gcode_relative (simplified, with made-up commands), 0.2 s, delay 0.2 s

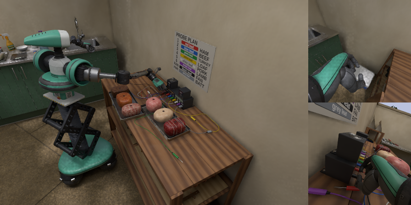R 531 -639 49, 16 -44 -88, -50 -81 31, 3, tips 17 34 105, 18 58 108, 6 46 62, -10 43 56, -22 42 51. L 538 209 244, 17 -57 -81, -94 -33 3, 11, tips 18 -29 106, 17 -66 108, 6 -44 74, -10 -40 66, -22 -40 59. Base. Camera -711 -1291 905, 70 43 -57, 52 -85 0

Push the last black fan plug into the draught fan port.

T1 G91 G1 X-0.8 Y18.4 Z6.0 A1.1 B0.9 C7.6 S11.3
T1 M100 (middle) 0.0 -0.9 3.7
T1 M100 (ring) 0.1 -2.4 2.2
T1 M100 (little) 0.5 -0.2 3.0
T2 G91 G1 X0.0 Y0.0 Z0.0 A0.0 B0.0 C0.0 S11.3
